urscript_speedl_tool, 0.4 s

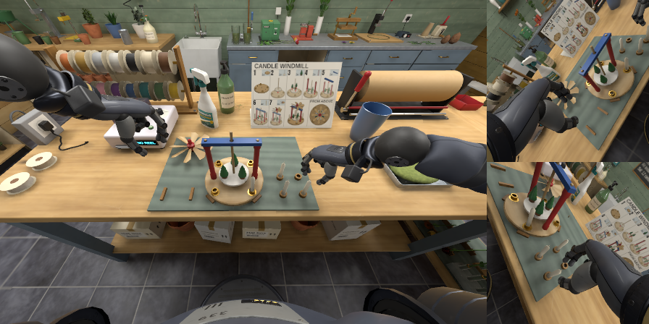R 213 399 294, -1 100 0, -57 -1 82, 31, tips 15 24 125, 24 70 126, 6 70 126, -10 40 66, -21 39 59. L -220 263 290, 0 100 0, -45 0 -89, 39, tips 15 -20 125, 24 -74 125, 6 -74 126, -10 -40 66, -22 -39 60. Base. Head -3 49. Camera 523, 0 75 66, 100 0 0

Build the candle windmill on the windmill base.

speedl(in_tool([0.003, 0.001, 0.120, 0.01, -0.02, 0.00]), a=5) # right
rq_move(217) # right
set_thumb([0.000, 0.021, 0.000]) # right
set_index([0.000, -0.030, 0.001]) # right
set_middle([0.000, -0.026, 0.000]) # right
set_ring([0.000, 0.000, 0.000]) # right
set_little([0.000, 0.000, 0.000]) # right
speedl(in_tool([0.000, 0.000, 0.000, 0.00, 0.00, 0.00]), a=5) # left
rq_move(152) # left
set_thumb([0.000, 0.000, 0.000]) # left
set_index([0.000, 0.000, 0.000]) # left
set_middle([0.000, 0.000, 0.000]) # left
set_ring([0.000, 0.000, 0.000]) # left
set_little([0.000, 0.000, 0.000]) # left
set_base([0.000, 0.000, 0.000])
set_head([0.00, 0.00])
